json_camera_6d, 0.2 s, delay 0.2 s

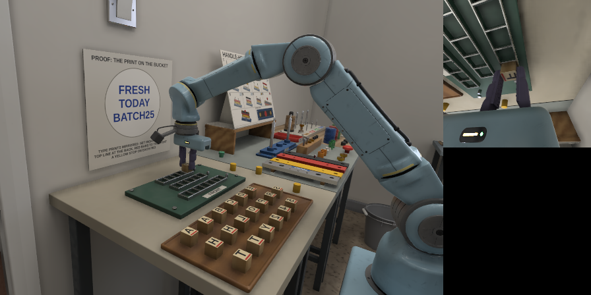R -109 44 783, -8 96 25, -83 -20 51, 23. Camera 291, 8 -96 -25
{"arm": {"position": [-0.109, 0.044, 0.783], "rotation": [-0.548, 0.172, -0.819, -0.833, -0.203, 0.515], "gripper": 0.023}}

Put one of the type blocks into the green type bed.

{"arm": {"position": [-0.109, 0.048, 0.784], "rotation": [-0.547, 0.171, -0.819, -0.833, -0.203, 0.514], "gripper": 0.021}}
